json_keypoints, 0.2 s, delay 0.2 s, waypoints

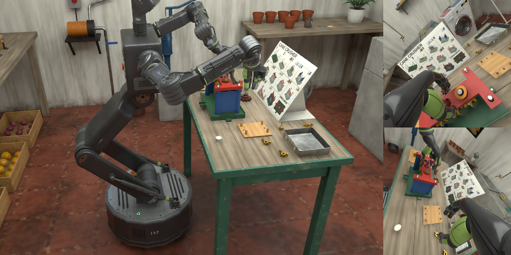R 395 -442 1059, -2 0 -100, 61 80 -1, 44, tips 15 17 124, 24 77 125, 6 76 125, -10 40 66, -21 39 60. L 397 -119 1004, 0 0 -100, -99 11 0, 48, tips 15 -16 124, 24 -78 125, 6 -78 125, -10 -41 66, -22 -39 60. Base. Camera -100 -1620 1615, 19 84 -50, 98 -22 0
{"right": {"points": [397.0, -442.5, 1178.6, 375.6, -467.8, 1058.9, 414.7, -416.6, 1058.4], "thumb": [15.3, 17.1, 124.4], "index": [24.0, 76.6, 125.3], "middle": [6.0, 76.4, 125.5], "ring": [-9.8, 40.0, 66.5], "little": [-21.2, 39.2, 59.9]}, "left": {"points": [397.9, -119.4, 1124.0, 363.8, -115.9, 1004.2, 431.1, -123.1, 1003.9], "thumb": [14.9, -15.6, 124.3], "index": [23.8, -78.4, 125.0], "middle": [6.0, -78.2, 124.9], "ring": [-9.5, -40.7, 66.2], "little": [-21.5, -39.3, 59.7]}, "base": [0.0, 0.0, 0.000]}

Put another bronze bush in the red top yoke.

{"right": {"points": [396.6, -440.4, 1179.5, 374.9, -466.0, 1059.8, 414.7, -414.8, 1059.2], "thumb": [15.4, 16.9, 124.4], "index": [24.0, 76.5, 125.3], "middle": [6.0, 76.5, 125.5], "ring": [-9.9, 39.4, 66.1], "little": [-20.3, 38.9, 59.6]}, "left": {"points": [400.8, -18.1, 1134.0, 367.1, -8.9, 1014.3, 432.6, -26.2, 1013.7], "thumb": [14.8, -15.6, 124.3], "index": [23.8, -77.8, 125.0], "middle": [6.0, -78.3, 124.9], "ring": [-9.5, -40.7, 66.3], "little": [-21.4, -39.3, 59.8]}, "base": [0.4, 0.0, -0.001]}
